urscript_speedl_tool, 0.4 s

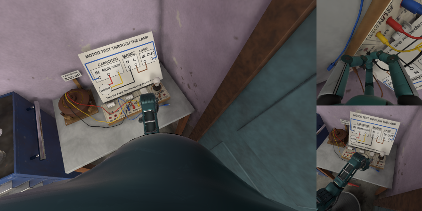R -68 754 456, -22 67 71, -39 -72 57, 0, tips 0 0 144, 10 6 151, -11 6 150. Camera 818, 0 87 49, 100 0 0

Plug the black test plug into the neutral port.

speedl(in_tool([0.002, -0.006, 0.004, 0.01, 0.01, 0.00]), a=5)
rq_move(241)
set_thumb([0.000, 0.000, 0.000])
set_index([0.000, 0.000, 0.000])
set_middle([0.000, 0.000, 0.000])
